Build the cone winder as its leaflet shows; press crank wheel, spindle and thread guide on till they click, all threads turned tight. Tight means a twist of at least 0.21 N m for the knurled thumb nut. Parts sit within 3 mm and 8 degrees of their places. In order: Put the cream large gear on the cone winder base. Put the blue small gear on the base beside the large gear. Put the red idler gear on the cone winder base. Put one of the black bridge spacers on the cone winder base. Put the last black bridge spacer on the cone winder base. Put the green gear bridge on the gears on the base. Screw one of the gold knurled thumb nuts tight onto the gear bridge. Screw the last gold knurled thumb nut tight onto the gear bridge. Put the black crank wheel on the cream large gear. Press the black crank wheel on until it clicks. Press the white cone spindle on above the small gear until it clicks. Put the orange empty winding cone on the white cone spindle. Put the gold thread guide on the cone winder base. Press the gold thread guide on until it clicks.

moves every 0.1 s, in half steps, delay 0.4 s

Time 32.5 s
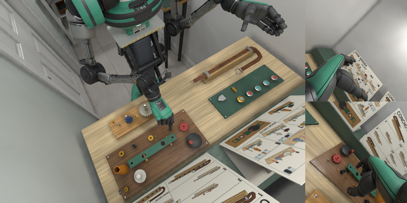C565 R501667304491598482566493425044t515506625i515587625m506544574r490540566l478539560e411648360 L584596360492504400400502508096t515512623i521394624m504394625r487393622l472396602e519658448

R552532495492484513500
R533544498495490507500
R516550499498494502500
R504546501498498500500
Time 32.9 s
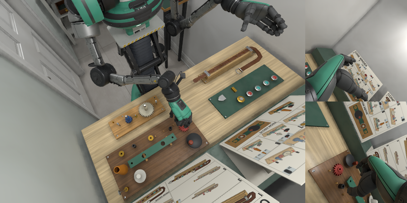C565 R518667302480594471578497438044t515506625i515587625m506544574r490540566l478539560e427644354 L584596360492504400400502508096t515512623i521394624m504394625r487393622l472396602e519658448

R500534500
R500520502
hold
hold
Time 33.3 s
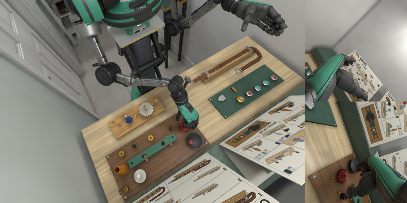C565 R524677301477591467583500444044t515506625i515587625m506544574r490540566l478539560e434643354 L584596360492504400400502509096t515512623i521394624m504394625r487393622l472396602e519658448

hold
R500508498
R500516498
R500526500
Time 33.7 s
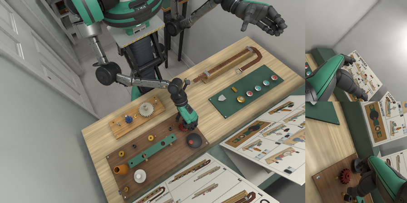C565 R524680302477591466583499444044t515506625i515587625m506544574r490540566l478539560e433644356 L584596360492504400400502509096t515512623i521394624m504394625r487393622l472396602e519658448

R500530500
R498530500
R498526500t500502500i500498500
R500516500t500504500i500495500
R500508500
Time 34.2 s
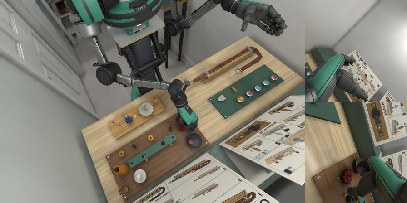C565 R524683301477591466582499443044t515506625i515587625m506544574r490540566l478539560e433644356 L584596360492504400400502509096t515512623i521394624m504394625r487393622l472396602e519658448

Rt500503500i500495500
R500500500502500500500t500503500i500495500
Rt500503500i500495500
Rt500503500i500495500
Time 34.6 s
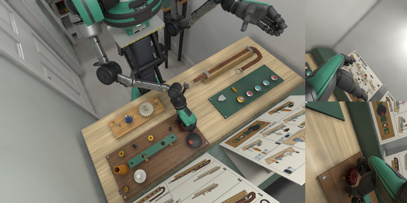C565 R524689301477591466582500443041t515508625i515585625m506544574r490540566l478539560e434645357 L584596360492504400400502509096t515512623i521394624m504394625r487393622l472396602e519658448

Rt500504500i500495500
Rt500504500i500495500
hold
Rt501510499i502489498m500500497r500500498l501500498
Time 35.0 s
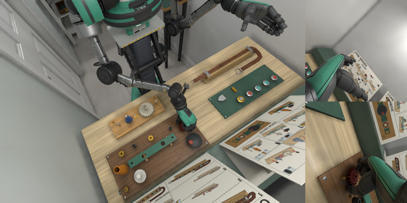C565 R524689301477592467582500443034t515512625i515579625m506544574r490540566l478539560e434645357 L584596360492504400400502509096t515512623i521394624m504394625r487393622l472396602e519658448

Rt501516498i502484497r500500497
Rt501516497i502484496m500500497r500500497l501500497
R500498500t501519497i502482496m500500497r500500497
R500488500m500500497r500500497l501500498
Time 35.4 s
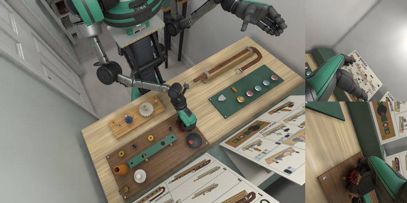C565 R524689301477592467582500443031t515514625i515576626m506544574r490540566l478539559e434645357 L584596360492504400400502509096t515512623i521394624m504394625r487393622l472396602e519658448

R500472500m500500497r500500497l500500498e496492489
R500450500m500500497r500500497l500500498
R498430500
R489420502500502500500t501517497m500500497r500501497l500501498
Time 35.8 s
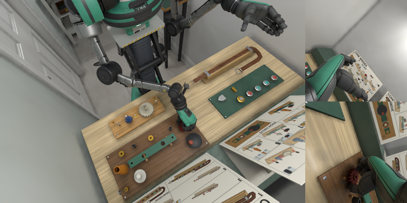C565 R524689301477592467582500443027t515516624i515573625m506544570r490540562l479539556e434645357 L584596360491504400400502509096t515512623i521394624m504394625r487393622l472396602e519658448

R475424505500506500500
R451444511500510500500
R430464516502514500500m500501498r500501499l500501498
R413482521502516502500
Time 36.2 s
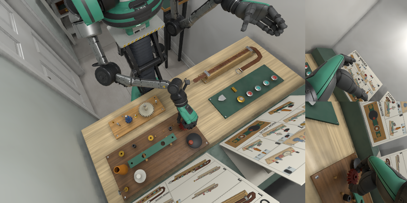C565 R524677301478592467582500443026t515517624i515572625m506544566r490540559l479539554e433643355 L584596360491504400400502509096t515512623i521394624m504394625r487393622l472396602e519658448

R400494522500520502500
R396500526500520502500t502517497r499501499
R394500525502520502500
R394500525502520502500
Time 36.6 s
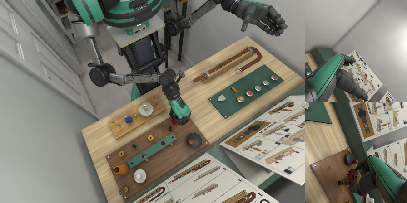C565 R512666304476592469578499437027t515516624i515573625m506544563r490541557l478541552e426643354 L584596360491504400400502509096t515512623i521394624m504394625r487393622l472396602e519658448

R396502526502522502500
R398502524500522502500
R400506522500520502500e416482525
R413518521502516502500
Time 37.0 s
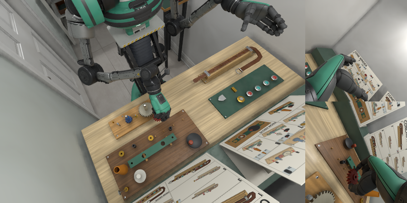C565 R490666309471592473568500427027t516516624i515572625m506545563r490542556l478541551e410646358 L584596360491504400400502509096t515512623i521394624m504394625r487393622l472396602e519658448

R432534516502514502500
R457546510
R477550506500504500500
R489542502500502500500
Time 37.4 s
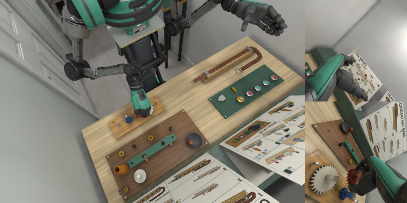C565 R468667314467592477557499418027t516516625i515572625m506545563r490542556l478541551e392644364 L584596360491504400400502509096t515512623i521394624m504394625r487393622l472396602e519658448

R496530501
hold
R500504500
hold
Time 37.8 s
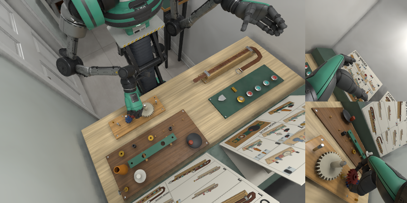C565 R460676316466592479553500415027t516516625i515572625m506545563r490542556l478541551e382642369 L584596360491504400400502509096t515512623i521394624m504394625r487393622l472396602e519658448

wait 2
R504502501502498500500
R506504501504498499500
R504506501
R502508500
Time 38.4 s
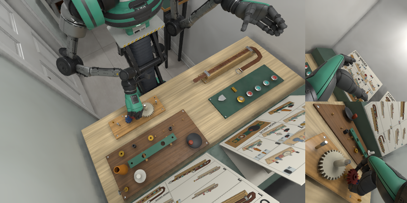C565 R460679316466592479552500415027t516516625i515572625m506545563r490542556l478541551e381642371 L584596360491504400400502509096t515512623i521394624m504394625r487393622l472396602e519658448

R500512502
R500512500
R500510500
R500510500
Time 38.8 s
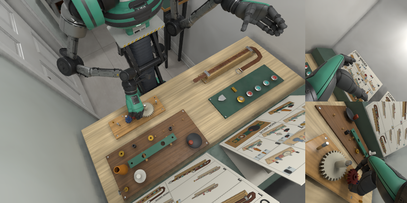C565 R461680316466592481553502415027t516516625i515572625m506545563r490542556l478541551e382642370 L584596360492504400400502509096t515512623i521394624m504394625r487393622l472396602e519658448

R500510500
R502510500
R502512500
R500498500
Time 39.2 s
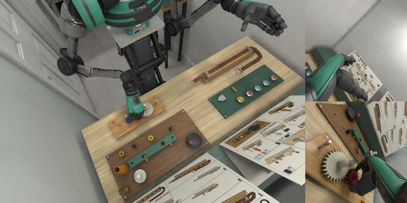C565 R461683316466592481553502415027t516516625i515572625m506545563r490542556l478541551e382643371 L584596360492504400400502509096t515512623i521394624m504394625r487393622l472396602e519658448

Ri502486497r500501500
hold
R502500500
hold
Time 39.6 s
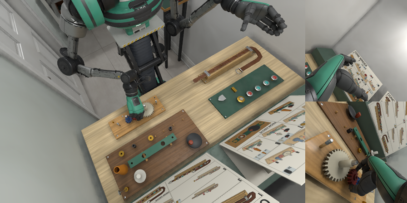C565 R461684316467592480553501415027t514516624i515572625m506545563r490542556l478541551e382643372 L584596361491504400400502509096t515512623i521394624m504394625r487393622l472396602e519658448

hold
hold
R502498502
R502496502500500502500
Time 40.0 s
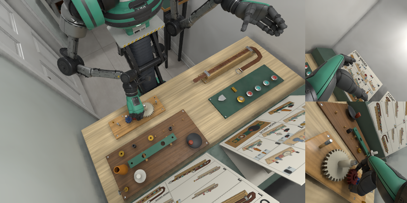C565 R461684316466592481553502415027t515516624i515572625m506545563r490543556l478541551e382643371 L584596360491504400400502509096t515512623i521394624m504394625r487393622l472396602e519658448

R504496503496500509500
R505498505493502517500
R505502505494502513500
R504506503
R502508502
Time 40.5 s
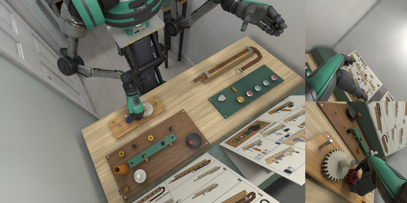C565 R461684316466592480553502415027t515516624i515572625m506545563r490543556l478541551e382643371 L584596360492504400400502509096t515512623i521394624m504394625r487393622l472396602e519658448

R500498500500500500500
R502496502
hold
hold
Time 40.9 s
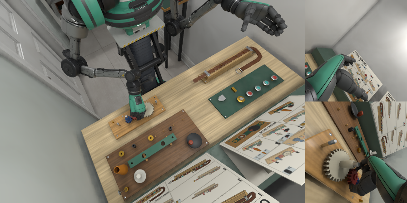C565 R461684316458588477552503415027t514517624i515573625m506545563r490543556l478541551e386645371 L584596360491504400400502509096t515512623i521394624m504394625r487393622l472396602e519658448

hold
Rt504517497
hold
R502500502502492500500
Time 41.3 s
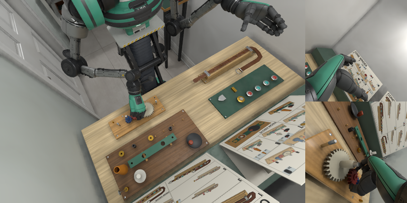C565 R461683317458588477552503415026t514517624i515572625m506545563r490543556l478541551e386645371 L584596360492504400400502509096t515512623i521394624m504394625r487393622l472396602e519658448

R501502504502484500500
R501502504500492500500
R502500502500508500500
R502500498500520500500
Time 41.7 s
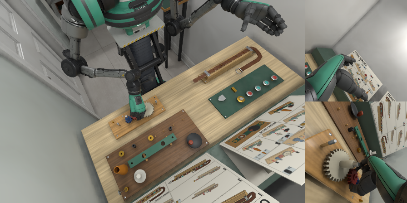C565 R461683316458588477552503415027t514517624i515573625m506545563r490543556l478541551e386645371 L584596360492504400400502509096t515512623i521394624m504394625r487393622l472396602e519658448

R502500498500522500500
R502500500500510500500
R502500502500492500500
R500500502500488500500
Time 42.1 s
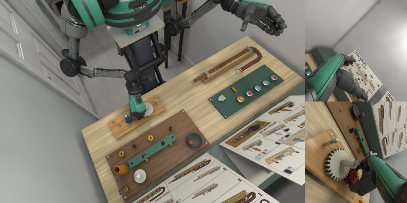C565 R461684317458588477553503415026t516518624i515573625m506545563r490543556l478541551e385644371 L584596360492504400400502509096t515512623i521394624m504394625r487393622l472396602e519658448

R500500502
hold
hold
hold
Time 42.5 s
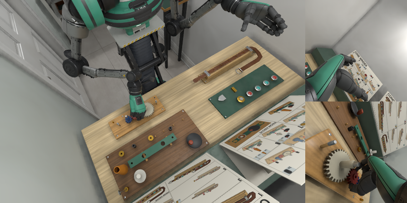C565 R461684317458588478551503414026t515518624i515573625m506545563r490543556l478541551e387646371 L584596360491504400400502509096t515512623i521394624m504394625r487393622l472396602e519658448

R502498502500500502500
R502500502497500504500
R502504502
R502508502
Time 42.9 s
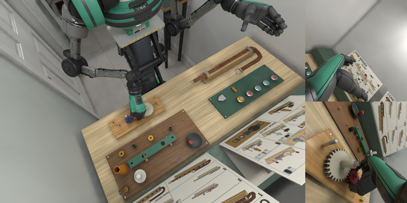C565 R461684317458588478552503415026t516518624i515573625m506545563r490543556l478541551e386645371 L584596360492504400400502509096t515512623i521394624m504394625r487393622l472396602e519658448

R502510502
R502510502
R502510502
R502510502
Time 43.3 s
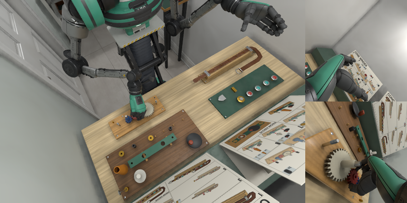C565 R461684317456587477552503415026t516518624i515573625m506545563r490543556l478541551e386645371 L584596360492504400400502509096t515512623i521394624m504394625r487393622l472396602e519658448

R500498500
R500496500
hold
R502500502
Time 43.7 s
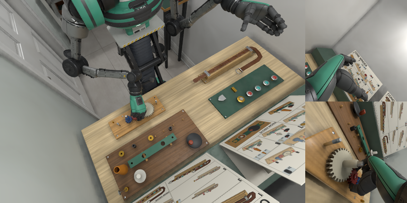C565 R461686317457587476552503414026t514518624i515573625m506545563r490543556l478541551e387646371 L584596360491504400400502509096t515512623i521394624m504394625r487393622l472396602e519658448

hold
hold
Rt502511498i501489498
Rt501503500i500497500
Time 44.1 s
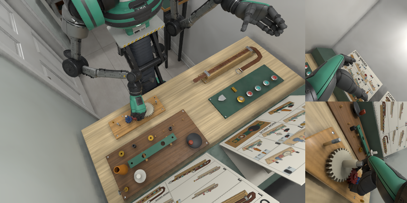C565 R461686317457587477552503414026t516518624i515573625m506545563r490543556l478541551e386645371 L584596360491504400400502509096t515512623i521394624m504394625r487393622l472396602e519658448

R502500502t500499500i500501500
Rt500499500i500501500
Rt501498500i501501500
Rt501498500i501502500
Rt501494500i501506500m500499502r500499502l500499501
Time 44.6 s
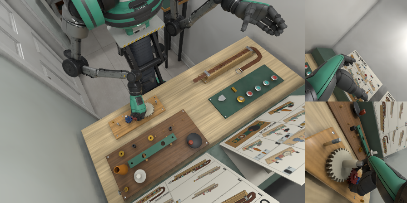C565 R461686317457587477552503415027t515517624i515573625m506545563r490543556l478541551e386646371 L584596360492504400400502509096t515512623i521394624m504394625r487393622l472396602e519658448

Rt501493500i500509500m500499506l500499503
Rm500498507r500498506
Rt500498500i500503500m500499507r500499504l501499506
R500496500m500500505l501500504
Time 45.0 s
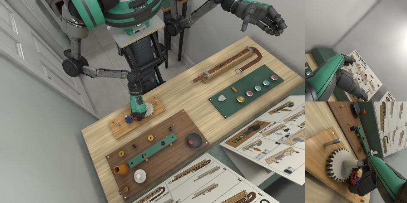C565 R461686317457587477552503415031t515514624i515577625m506545563r490543556l478541551e387646371 L584596360492504400400502509096t515512623i521394624m504394625r487393622l472396602e519658448

R500486498500502498500t500501500i500499500m500501504r500500502l500500503
R499470494503504496500r500500502l500500502
R498450487503506494500r500500502
R496434479504508491500t500503500i500497500r500500503l501499502
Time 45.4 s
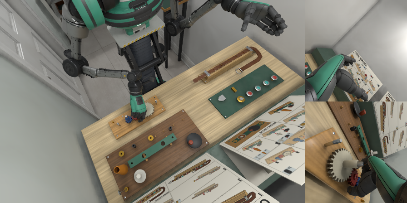C565 R461686317457587477552503415041t516508624i515585625m506543570r490541561l478540555e387646371 L584596360492504400400502509096t515512623i521394624m504394625r487393622l472396602e519658448

R496426469507514485500t500509500i500491500
R493430460508518479500t499512500i500488500
R494448454509518475500t499511500i500493500
R493466452507520473500t500502500i500495500
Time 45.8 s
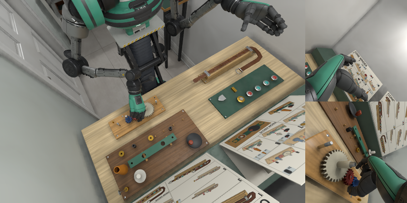C565 R461680316458588479550503413040t516509624i515584625m506544574r490541564l478540558e387645370 L584596360492504400400502509096t515512623i521394624m504394625r487393622l472396602e519658448

R491484450505522472500t500502500
R489494449505522470500i500497500
R491498450505522470500t501508498i501491498m500500498r500500498l500501498
R491500450503522470500t500502500i500498500m499500500r500499500l500501500
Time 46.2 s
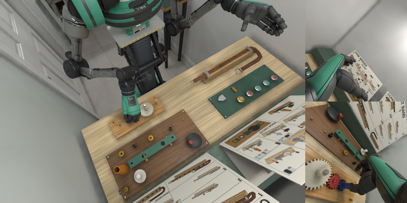C565 R460666308470595488540501408024t515520624i515574625m506544574r490541566l479539560e389645367 L584596360491504400400502509096t515512623i521394624m504394625r487393622l472396602e519658448

R491500450503522470500i499502500m500500501l500500501
R489500449503520470500r500500501l500500501
R491502450503520470500
R491506451503520472500
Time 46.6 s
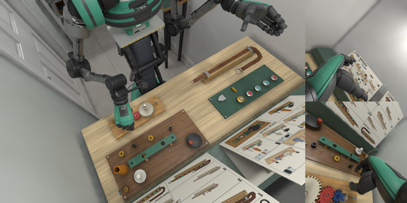C565 R459664298489599496525499403018t515523624i516569625m506544574r490541565l479539559e391646368 L584596360491504400400502509096t515512623i521394624m504394625r487393622l472396602e519658448

R492520458502520476500
R492534464502518480500
R495546475501512484500
R495548483500508488500
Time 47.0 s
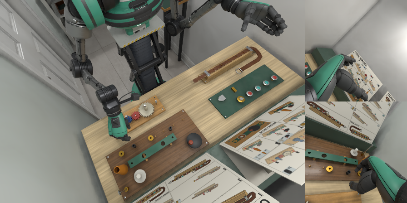C565 R458665287511599500509499400019t515523624i515571625m506544574r490540566l478539560e394648369 L584596360491504400400502509096t515512623i521394624m504394625r487393622l472396602e519658448

R498540489499506492500
R499526494499504496500
R498514498
hold
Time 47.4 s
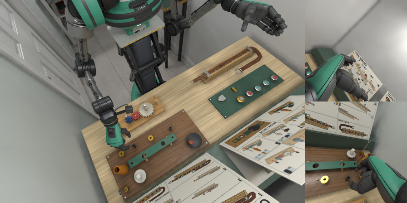C565 R457671279527596500497501400019t515523624i515571625m506544574r490540566l478539560e397650371 L584596360492504400400502509096t515512623i521394624m504394625r487393622l472396602e519658448

hold
R502500500
R502508500
R504516499498500500500
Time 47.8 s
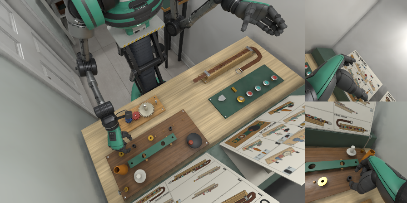C565 R457678277531595499494501400019t515523624i515571625m506544574r490540566l478539560e398651373 L584596360492504400400502509096t515512623i521394624m504394625r487393622l472396602e519658448

R507528497
R509534496
R511532498
R508528499t500504500i500498500
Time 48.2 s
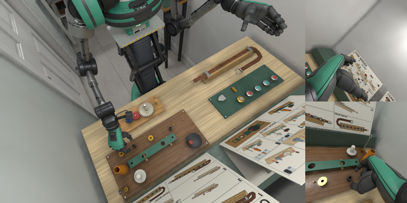C565 R457679277531595499494501400019t515523624i515571625m506544574r490540566l478539560e398651373 L584596360492504400400502509096t515512623i521394624m504394625r487393622l472396602e519658448

R506520501t500506500i500496500
R504510501t500506500
Rt500505500i500496500
Rt500504500i500496500
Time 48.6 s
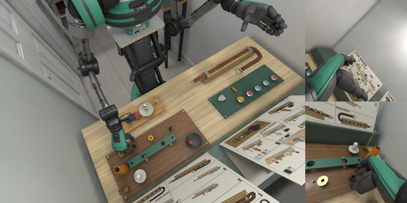C565 R459686277531595498494500400019t515523624i515571625m506544574r490540566l478539560e400652374 L584596360492504400400502509096t515512623i521394624m504394625r487393622l472396602e519658448

Rt499504500i500496500
Rt499504500i500496500
Rt500505500i501496500
Rt500505500i500496500
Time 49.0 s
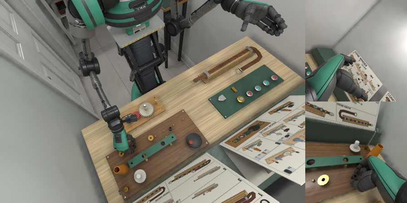C565 R460688277531595498494500400010t515530625i515566625m506543574r490540566l478539560e401652374 L584596360492504400400502509096t515512623i521394624m504394625r487393622l472396602e519658448

Rt501504499i501496499m500500499
Rt501510496i501490496m500500497r500500498l501500498
Rt502516494i503484494r500500497
Rt502517494m500500497r500500497l501500497
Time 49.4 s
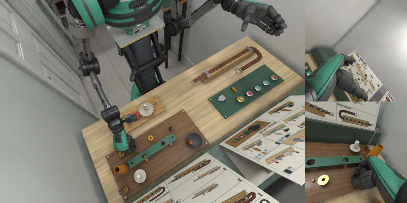C565 R460688277531595498494500400004t515534625i516563626m506543574r490540566l478539560e401652374 L584596360492504400400502509096t515512623i521394624m504394625r487393622l472396602e519658448

R500498500m500500497r500500497
R498488502i502485495m500500497r500500497l500500498
R497476506m500500497r500500497l500500498
R491460515500502500500m500500497r500500497l500500498e483496503
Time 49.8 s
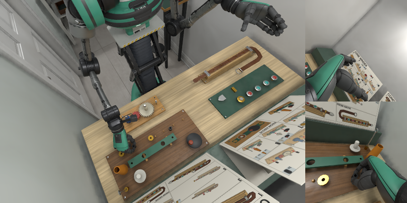C565 R460688277531595498494500400002t515535624i516561625m507544572r490540564l479540558e401652374 L584596360492504400400502509096t515512623i521394624m504394625r487393622l472396602e519658448

R483446523500504500500
R473436534500508500500m500500497r500501497l500501498
R467436547500508500500
R459444558500510500500m500500497l500501498
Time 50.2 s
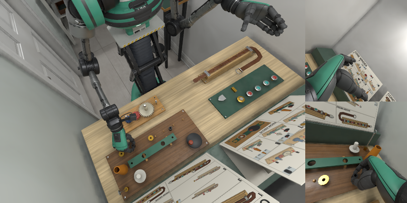C565 R459684278531595498494500400002t515535624i516562625m507544568r490540560l479540555e400652374 L584596360491504400400502509096t515512623i521394624m504394625r487393622l472396602e519658448

R452458562502512500500
R450478564502512500500m500501498r500501499l500501498
R452494564502510500500
R460506554502510500500
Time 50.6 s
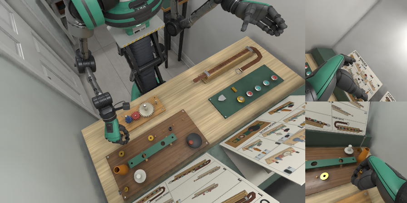C565 R453671286531595496488499401002t515535624i516562625m507544565r490541557l478541553e395652378 L584596360491504400400502509096t515512623i521394624m504394625r487393622l472396602e519658448

R468510541502508500500r499502499
R481512525
R492510511
R497506504
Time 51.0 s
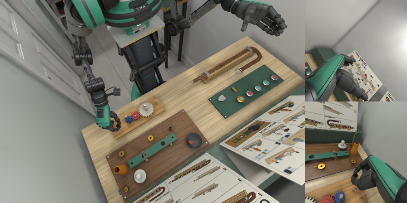C565 R442667299530595494480500402003t515535624i516562625m507545562r490542556l478542551e388652391 L584596360491504400400502509096t515512623i521394624m504394625r487393622l472396602e519658448

hold
hold
hold
R500502500
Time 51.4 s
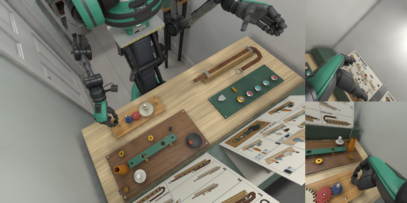C565 R439670304530595493477500403003t515535624i516562625m507545562r490543555l478542551e386651399 L584596360491504400400502509096t515512623i521394624m504394625r487393622l472396602e519658448

R498506502498502500500
R495510503496502499500
R497510504496500501500
R500510502
R500512500
R500512500
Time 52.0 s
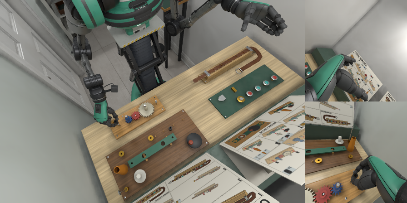C565 R438670304530595493477500403003t515535624i516562625m507545562r490543555l478542551e386651400 L584596360492504400400502509096t515512623i521394624m504394625r487393622l472396602e519658448

R500510500
R500510500
R500510500
R500510500
